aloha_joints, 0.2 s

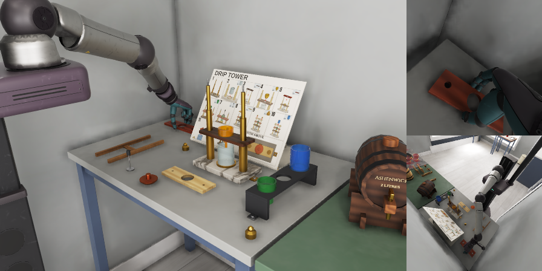R joints -16 110 68 30 58 -41 -109, 696 348 14, 0 0 -100, 100 7 0, 52, tips 15 11 125, 23 78 125, 6 78 125, -10 40 61, -21 40 55. Torso joints 859. Base. Camera -166 -886 526, 58 73 -36, 77 -64 -4
[-0.285, 1.914, 1.186, 0.532, 1.018, -0.717, -1.909, 0.54, 0.015, 0.011, 0.125, 0.023, 0.078, 0.125, 0.006, 0.078, 0.125, -0.010, 0.040, 0.061, -0.021, 0.040, 0.055, 0.859, 0.000, 0.000, 0.000]

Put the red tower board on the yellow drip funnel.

[-0.259, 1.886, 1.178, 0.594, 1.011, -0.747, -1.887, 0.39, 0.018, 0.048, 0.116, 0.022, 0.057, 0.121, 0.005, 0.059, 0.120, -0.010, 0.040, 0.060, -0.021, 0.040, 0.054, 0.859, 0.000, 0.000, 0.000]
